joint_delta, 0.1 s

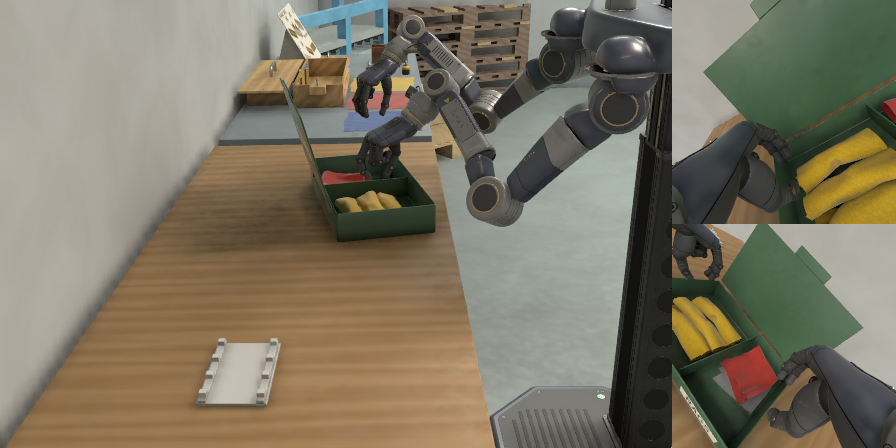R joints 49 59 -27 82 61 -100 -32, 544 -347 1035, 8 5 -100, 82 56 9, 39, tips 15 20 124, 23 74 125, 6 74 125, -10 40 66, -21 39 59. L joints -13 49 -39 90 -12 -106 60, 536 -20 976, 16 1 -99, -94 -30 -16, 32, tips 15 -24 124, 24 -70 125, 7 -70 125, -10 -41 66, -22 -39 60. Torso joints 564. Base. Camera 521 1646 1542, 6 -92 -38, -100 -5 -4

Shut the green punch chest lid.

R469524504516486504569499t500500500l500500500 L554470478593501460450501t500500500i500500500m500500500r500500500l500500499 T501 B500500500
